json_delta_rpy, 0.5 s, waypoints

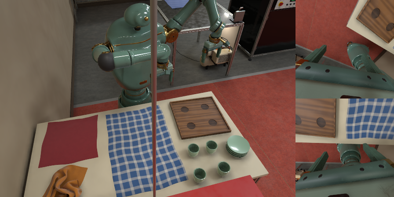R 412 -3 998, -1 0 -100, 0 -100 0, 110. L 391 373 1030, 1 0 -100, 0 -100 0, 110. Base. Camera 1209 -508 1774, -64 33 -69, 48 88 -2

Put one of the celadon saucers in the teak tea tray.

{"right": {"position": {"x": -0.2, "y": -0.8, "z": 0.2}, "rotation": {"roll": 0.1, "pitch": -0.1, "yaw": 0.0}}, "left": {"position": {"x": -0.2, "y": -0.5, "z": 0.3}, "rotation": {"roll": 0.1, "pitch": 0.0, "yaw": 0.0}}, "base": {"forward": 24.6, "left": 11.1, "turn_left": 13.2}}
